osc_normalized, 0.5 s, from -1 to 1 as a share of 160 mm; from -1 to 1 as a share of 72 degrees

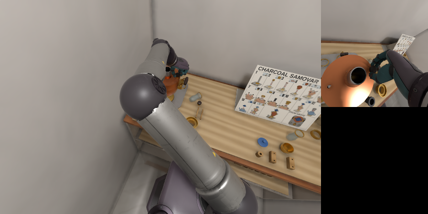R 568 291 257, 0 1 -100, 72 -69 -1, 19, tips 15 30 124, 23 64 125, 6 64 124, -10 41 57, -22 41 52. Base. Camera 5 181 857, 48 18 -86, 35 -94 0

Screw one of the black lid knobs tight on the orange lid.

[-0.002, -0.005, 0.003, 0.000, -0.004, -0.056, 0.90, -0.002, -0.006, 0.003, 0.000, 0.000, 0.000, 0.000, 0.000, 0.000, 0.001, 0.008, -0.006, -0.002, 0.006, -0.006, 0.000, 0.000, 0.000]
